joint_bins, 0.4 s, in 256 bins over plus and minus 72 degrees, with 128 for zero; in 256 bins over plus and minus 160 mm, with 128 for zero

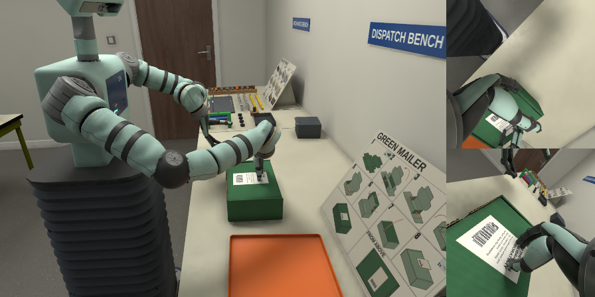R joints 55 33 -43 73 108 -82 -26, 530 -88 89, -1 1 -100, 11 99 1, 32, tips 13 17 104, 18 62 105, 4 61 105. L joints 62 31 -63 123 91 -139 -34, 428 63 178, 92 8 -39, 39 3 92, 74, tips 13 4 105, 18 -83 105, 4 -82 105. Torso joints 299. Base. Camera 414 -971 585, 0 91 -41, 100 -2 -5

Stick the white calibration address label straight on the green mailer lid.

132 123 129 115 130 127 121 104 128 128 128 128 128 128 127 129 128 127 128 129 127 127 129 126 232 128 128 128 128 128 128 128 128 128 128 128 128 128
